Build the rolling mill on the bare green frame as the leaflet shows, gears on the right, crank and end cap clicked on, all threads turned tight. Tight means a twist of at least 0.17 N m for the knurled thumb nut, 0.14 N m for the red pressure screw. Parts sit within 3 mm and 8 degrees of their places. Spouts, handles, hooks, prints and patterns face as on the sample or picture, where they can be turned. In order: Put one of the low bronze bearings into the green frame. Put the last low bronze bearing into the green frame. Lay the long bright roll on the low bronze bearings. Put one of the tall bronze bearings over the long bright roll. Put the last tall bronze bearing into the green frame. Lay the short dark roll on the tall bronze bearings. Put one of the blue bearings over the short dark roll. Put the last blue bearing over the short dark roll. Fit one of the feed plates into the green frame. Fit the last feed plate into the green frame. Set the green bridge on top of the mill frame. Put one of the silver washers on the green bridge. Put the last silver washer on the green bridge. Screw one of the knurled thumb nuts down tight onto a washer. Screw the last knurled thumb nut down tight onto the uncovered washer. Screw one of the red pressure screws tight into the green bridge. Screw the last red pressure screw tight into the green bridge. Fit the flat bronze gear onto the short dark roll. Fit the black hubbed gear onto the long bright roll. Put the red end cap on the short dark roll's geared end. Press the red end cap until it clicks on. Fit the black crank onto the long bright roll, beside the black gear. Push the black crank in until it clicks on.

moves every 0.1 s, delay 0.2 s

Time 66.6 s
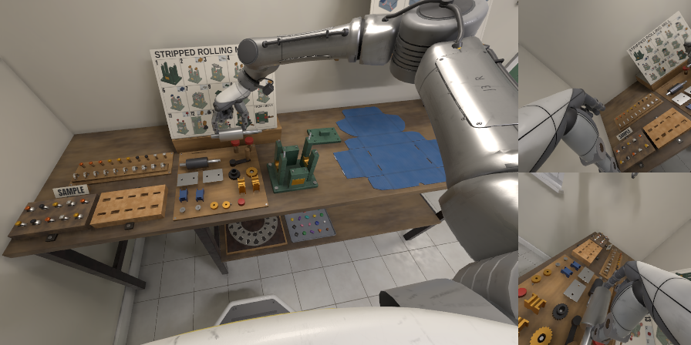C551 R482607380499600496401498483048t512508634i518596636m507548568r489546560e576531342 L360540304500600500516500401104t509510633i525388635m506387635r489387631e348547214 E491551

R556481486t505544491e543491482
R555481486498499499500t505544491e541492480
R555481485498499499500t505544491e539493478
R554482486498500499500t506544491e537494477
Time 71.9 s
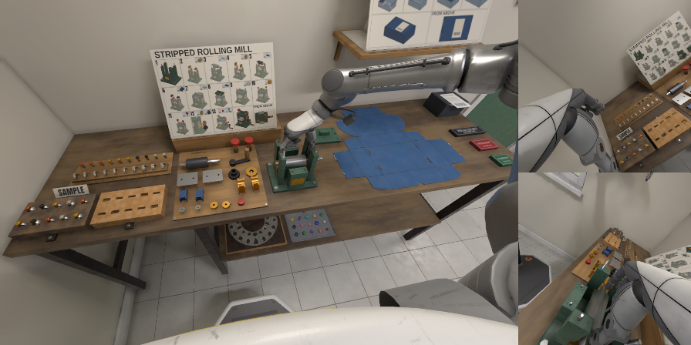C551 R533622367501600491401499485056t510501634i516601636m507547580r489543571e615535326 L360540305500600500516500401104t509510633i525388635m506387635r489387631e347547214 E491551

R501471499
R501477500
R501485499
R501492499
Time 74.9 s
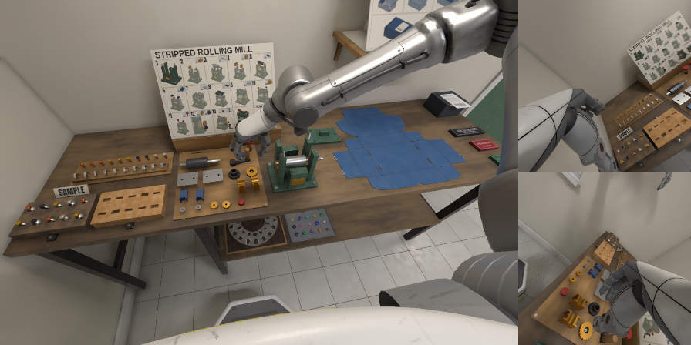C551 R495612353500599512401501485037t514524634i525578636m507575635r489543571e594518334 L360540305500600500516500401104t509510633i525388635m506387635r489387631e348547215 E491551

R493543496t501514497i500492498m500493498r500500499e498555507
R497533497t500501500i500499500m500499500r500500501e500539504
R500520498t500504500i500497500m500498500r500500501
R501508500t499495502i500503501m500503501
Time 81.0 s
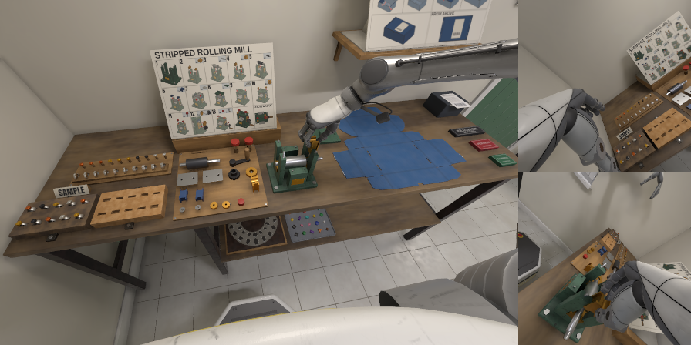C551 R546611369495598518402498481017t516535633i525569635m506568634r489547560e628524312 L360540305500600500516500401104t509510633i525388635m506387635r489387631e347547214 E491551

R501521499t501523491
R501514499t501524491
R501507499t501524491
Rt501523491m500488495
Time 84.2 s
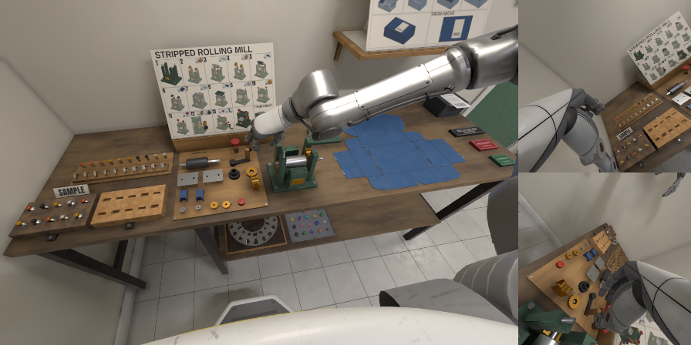C551 R504612364495593538402501483030t515528634i525574635m507573635r489543571e610526328 L360540305500600500516500401104t509510633i525388635m506387635r489387631e348547215 E491551

R499545473
R504543479501500501500
R504534487
R502523494
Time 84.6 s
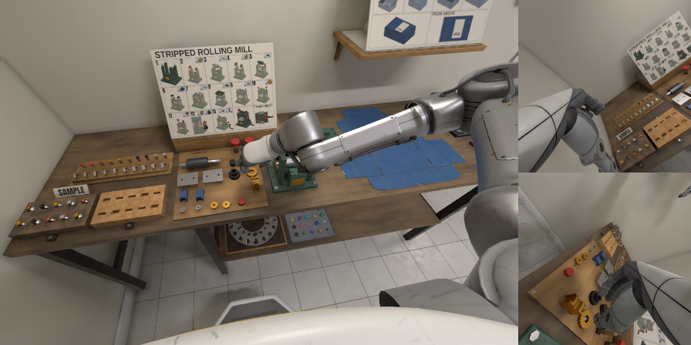C551 R499628354493591541401500483030t515528634i525574635m507573635r489543571e609551331 L360540305500600500516500401104t509510633i525388635m506387635r489387631e348547214 E491551

R500511498
hold
hold
R502499499
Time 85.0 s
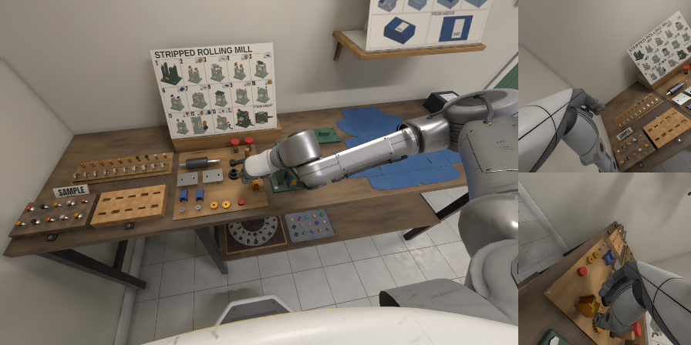C551 R499636352493591542401500483030t515528634i525574635m507573635r489543571e610562330 L360540305500600500516500401104t509510633i525388635m506387635r489387631e348547214 E491551

hold
hold
R501504499
R501509499
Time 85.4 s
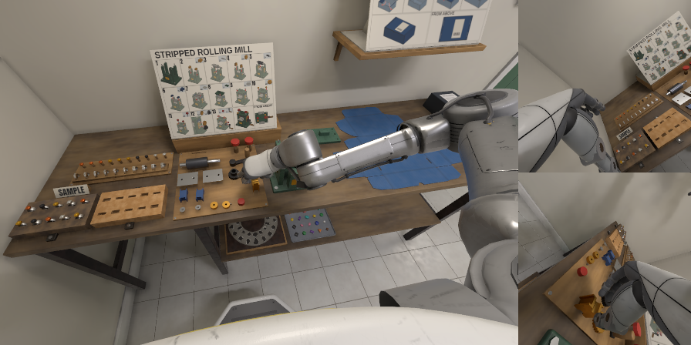C551 R499636352493591542401500483030t515528634i525574635m507573635r489543571e610562330 L360540305500600500516500401104t509510633i525388635m506387635r489387631e348547215 E491551

R501511499
R501510500t500502500i500499500m500499500
R501509500i501500500
R501507499t501511498i500496499m500496499r500501498
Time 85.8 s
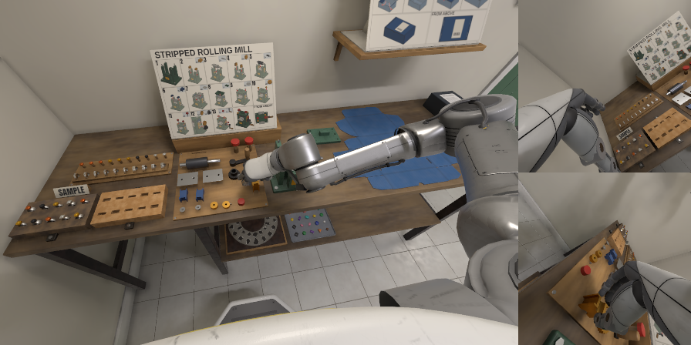C551 R499640352493591541401500483030t515528634i525574635m507573635r489543571e610565329 L360540305500600500516500401104t509510633i525388635m506387635r489387631e348547215 E491551

R501504499t500501500i500498500m500499500r500500501
Rt500506499i499497500m500497500r500501500
Rt501513496i499494499m500494498r500500497
Rt502520493i499491497m500491496r500500497
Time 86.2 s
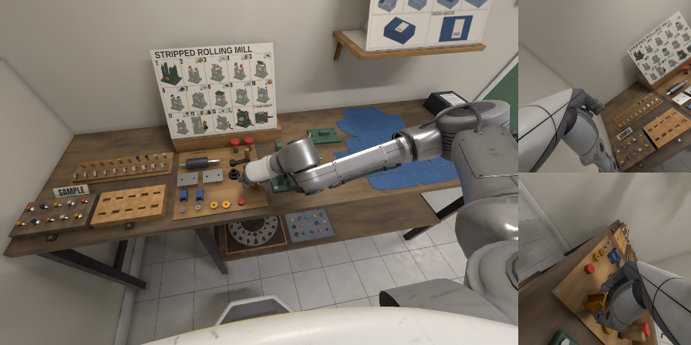C551 R499643352493591541401500483022t516532634i526571635m507571635r489543571e609568329 L360540305500600500516500401104t509510633i525388635m506387635r489387631e348547215 E491551

Rt502522492i499490497m499490496r500500497
Rt502522492i499489497m499490496r500500497
Rt502523492i498488497m499488496
Rt502523491i498487496r500500497
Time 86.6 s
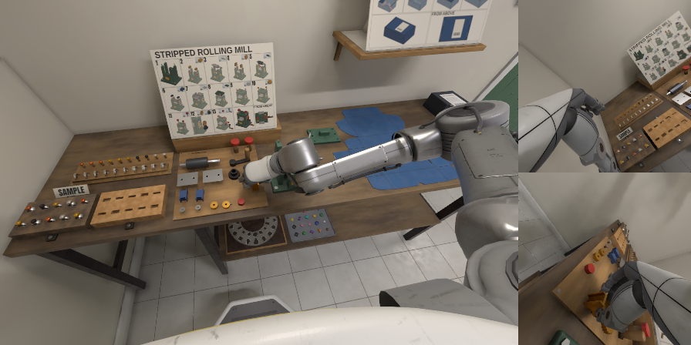C551 R499643352493591542401500483018t516536633i525570635m507569634r489544567e609568329 L360540305500600500516500401104t509510633i525388635m506387635r489387631e348547214 E491551

Rt502524491r500501497
Rt502524491m500488495r500501497
R501497499t502524491r500501497
R501490499t502524491r500501498
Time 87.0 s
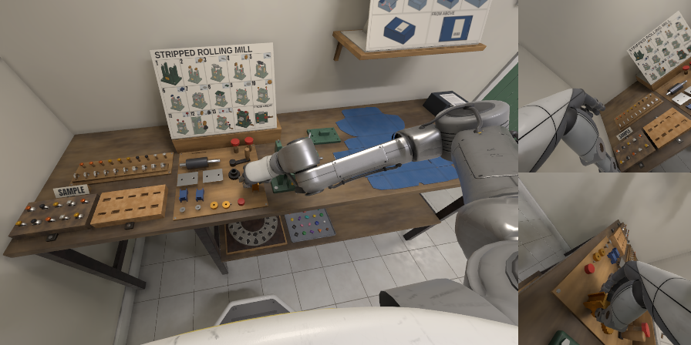C551 R499643352493591542401500483017t516535633i525569635m506569635r489544563e609568329 L360540305500600500516500401104t509510633i525388635m506387635r489387631e348547215 E491551

R501481500t501524491
R501466500t501524491r500501499
R501454499t501524491
R501445499t501524491e501449504
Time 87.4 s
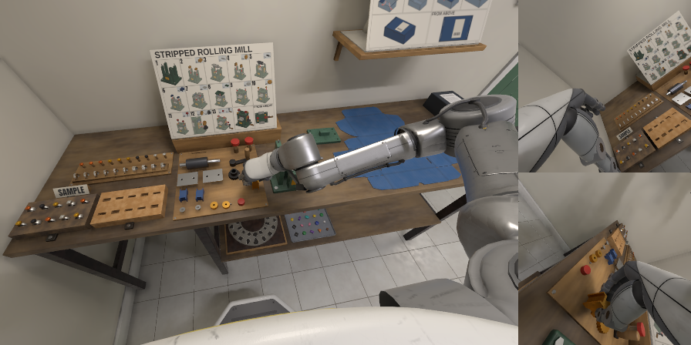C551 R499638352493591542401500483017t516535633i525569635m507569635r489546561e610565329 L360540305500600500516500401104t509510633i525388635m506387635r489387631e348547214 E491551

R504442500t501524491
R509442504t501524491
R517445508t501524491
R528454514t501524491
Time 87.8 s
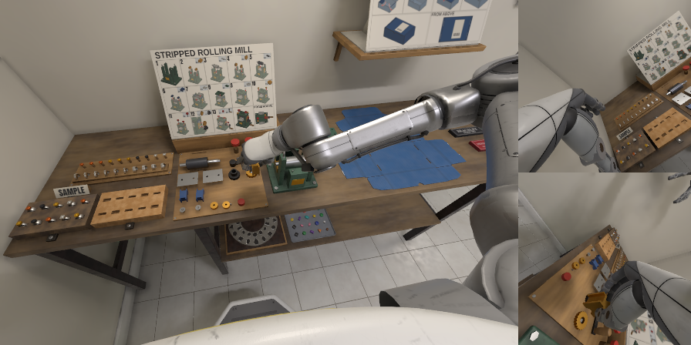C551 R500617352493591542401500483017t516535633i525569635m507569635r489546560e611547330 L360541305500600500516500401104t509510633i525388635m506387635r489387631e348547214 E491551

R538466519t501524491i499488496
R541484522t501524491
R538499521t501524491
R525511513t501524491
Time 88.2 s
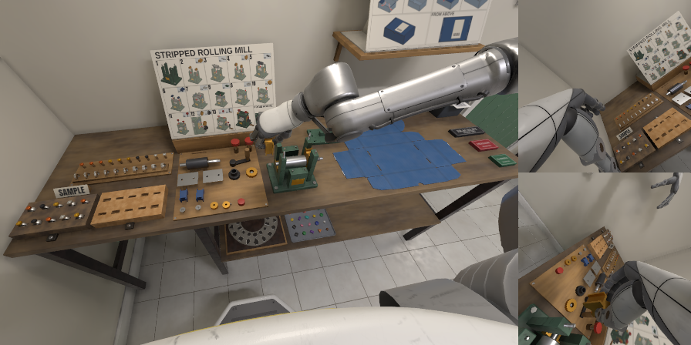C551 R512600359492591542402500483017t516535633i525569635m507569635r489546560e618526322 L360541305500600500516500401104t509510633i525388635m506387635r489387631e348547215 E491551

R511515506t501524491
R503511500t501524491
Rt501524491
Rt501524491
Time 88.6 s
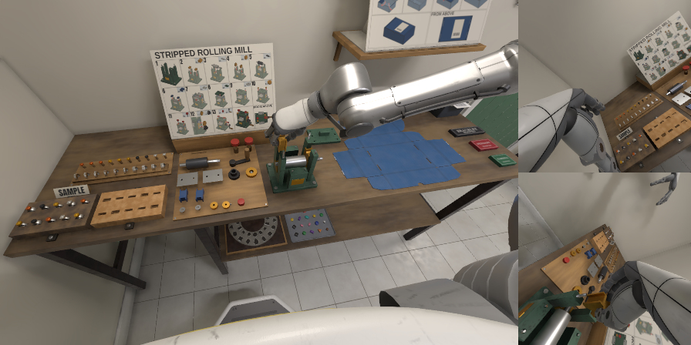C551 R520605364492591541402500483017t516535633i526569635m507569635r489546560e622523317 L360541305500600500516500401104t509510633i525388635m506387635r489387631e347547214 E491551

Rt501524491
Rt501524491
R501501499501499500500t501524491
R501503499501498501500t501524491
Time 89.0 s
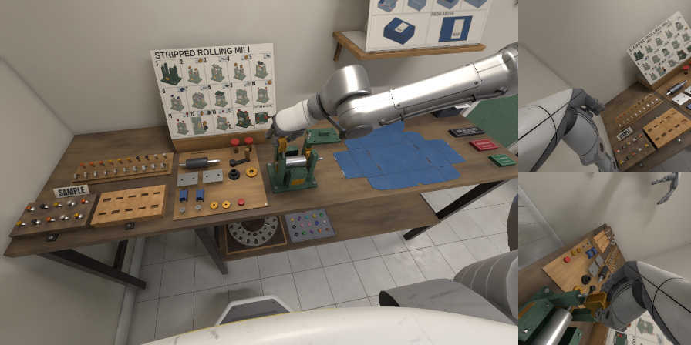C551 R520605364493591542401500483017t516535633i526569635m507569635r489546560e622524317 L360541305500600500516500401104t509510633i525388635m506387635r489387631e347547215 E491551

R502505499501498501500t501524491
R502507499t501524491
R501510499500499501500t501524491
R501514499t501524491
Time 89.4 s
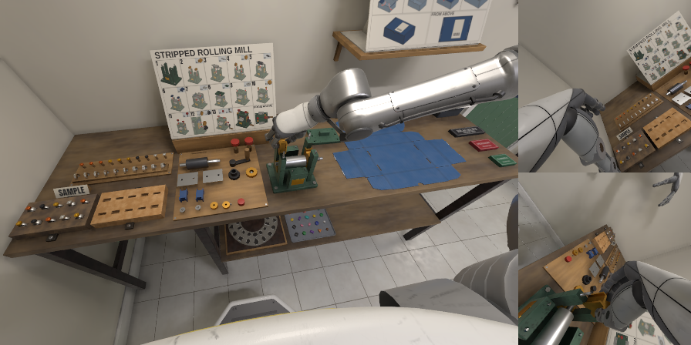C551 R520607364491590542402499481017t516535633i526569635m507569635r489546560e623525317 L360541305500600500516500401104t509510633i525388635m506387635r489387631e347547214 E491551

R501520499t501524491
R501525499t501524491
R501527499t501524491
R501525498t500524491
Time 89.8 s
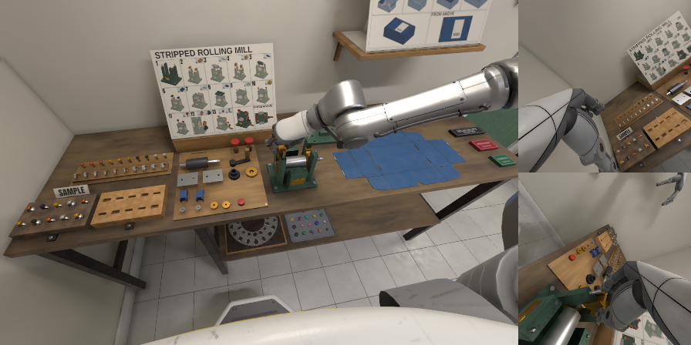C551 R520614364490590542402499480017t516535633i526569635m507569635r489546560e623530319 L360541305500600500516500401104t509510633i525388635m506387635r489387631e348547214 E491551

R501518498t500524491
R501510499t500524491
R500503499t500524491
Rt500524491
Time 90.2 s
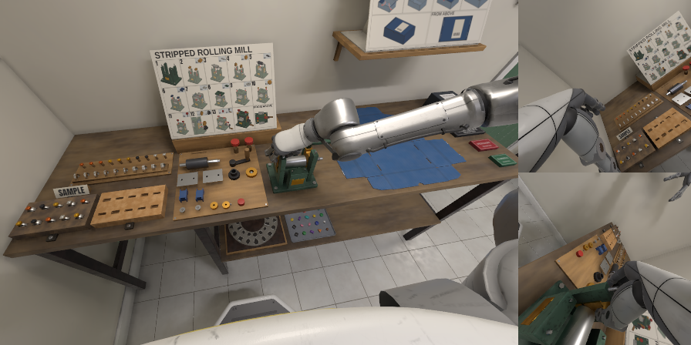C551 R520623364490590542402499480017t516535633i526569635m507569635r489546560e623540320 L360541305500600500516500401104t509510633i525388635m506387635r489387631e347547214 E491551

Rt500524491
Rt500524491
R501500499t500518494i499491498m499491497
Rt500506498i500497499m500497499
Rt500499500i500501500m501500500
Rm500501500
Ri500501500
Rt500499500i500501500m500501500
Rt500498500i500502500m500502500
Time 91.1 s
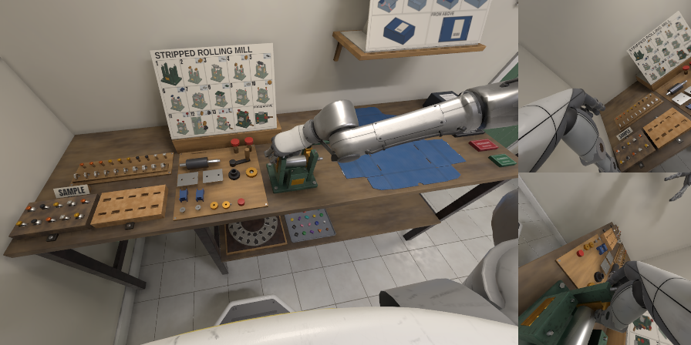C551 R520624364490590542402499480021t516533633i526571635m507570635r489546560e623541321 L360541305500600500516500401104t509510633i525388635m506387635r489387631e348547215 E491551

hold
R501498499
R501491499i500499500
R501482499t500498500r500499502
R501473499t500497500r500499506e497473498
R501467499t499496500i500502500m500502500r500497507e495466497
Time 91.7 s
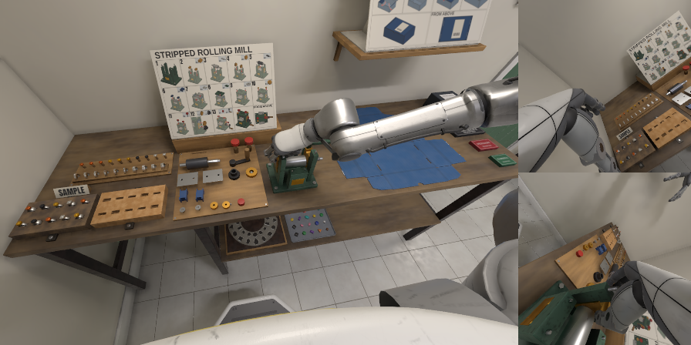C551 R520622364490590542402499480025t515532633i526572635m507572635r489546560e623540320 L360541305500600500516500401104t509510633i525388635m506387635r489387631e347547214 E491551

R500462499500501500500t499494500i500506500m500506500r500498507
R496462499499502500500t499491500i500509500m500509500r500499505
R486476502497508500500i500508500
R476492504495514501500r500500502
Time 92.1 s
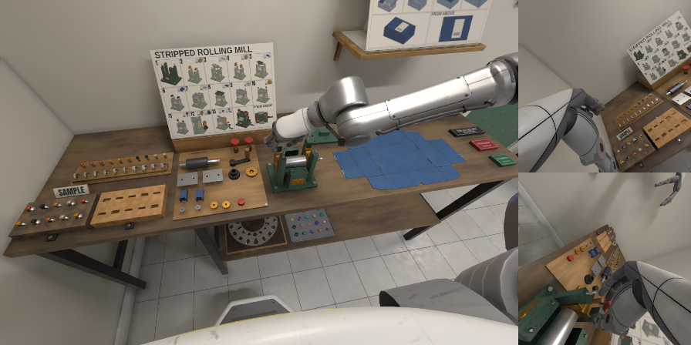C551 R520608364490590542402498481034t515526633i526576635m507577635r489543569e623528318 L360540305500600500516500401104t509510633i525388635m506387635r489387631e347547215 E491551

R470505506494518501500
R469510506494519502500
R468513505495519502500t500499501
R469513504495519502500
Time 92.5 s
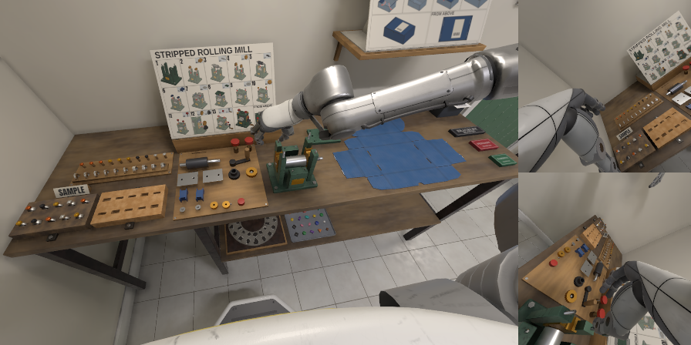C551 R510606366498593537400497500046t514520633i526582635m507582635r489543571e618530323 L360540305500600500516500401104t509510633i525388635m506387635r489387631e347547215 E491551

R469513505495519502500
R469513506495519502500
R469513506495518502500e464522520
R469513505494518502500
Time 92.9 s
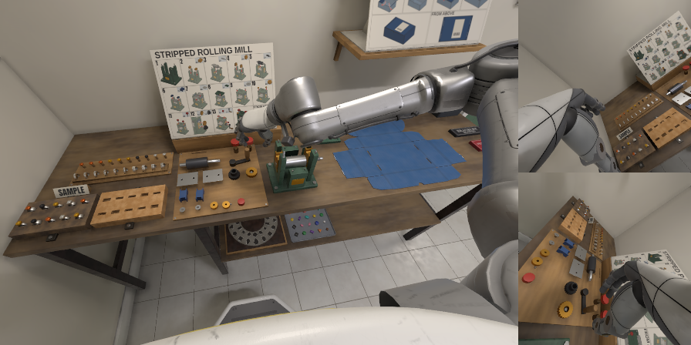C551 R498611368505596528404497528047t513519634i526582635m507582635r489543571e607543333 L360540305500600500516500401104t509510633i525388635m506387635r489387631e348547215 E491551

R469513505494519501500
R470513505495519501500
R470513505495518502500
R470513505495518502500
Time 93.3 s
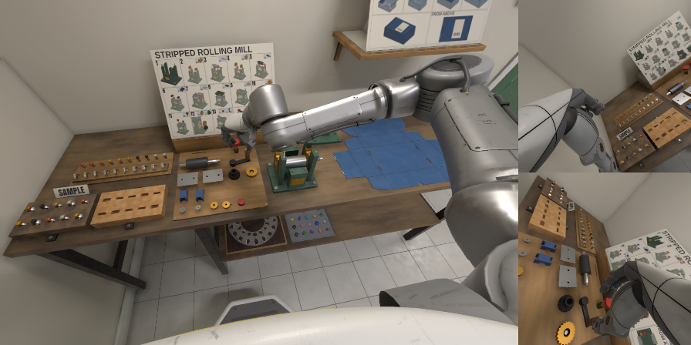C551 R485617370509598518415499552047t513519634i526582635m507582635r489543571e592551340 L360541305500600500516500401104t509510633i525388635m506387635r489387631e348547214 E491551

R470513506495519502500
R470513506494519501500e456513506
R470513505494518501500e456511504
R470512505495518501500e458513501
